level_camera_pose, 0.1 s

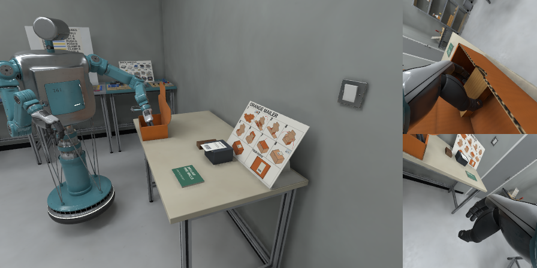R -703 452 1004, 8 100 -3, 93 -8 -35, 38, tips 15 20 125, 21 73 125, 4 73 125. L -304 553 1331, 29 95 10, -32 0 95, 54, tips 15 -13 124, 22 -82 126, 4 -82 126. Base. Camera 1366, 0 40 92, 100 -1 0
R324613501508600497593492465038t500500500i500500500m500500500 L424638583529595510468500595054t500500500i500500500m500500500 B500500500

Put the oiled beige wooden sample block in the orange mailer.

Rm500501501 L424641583529595510468500595039t502475495i499517498m500510498
